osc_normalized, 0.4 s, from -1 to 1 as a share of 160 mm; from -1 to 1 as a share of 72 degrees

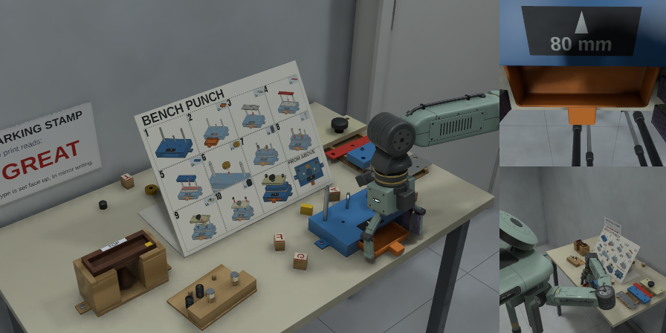R 585 2 815, -15 4 -99, -23 -97 -1, 120. Base. Camera 202 947 1657, 52 -65 -55, -79 -62 -1

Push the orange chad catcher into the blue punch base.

[-0.311, -0.128, -0.051, -0.018, -0.089, -0.001, -0.99, 0.000, 0.000, 0.000]
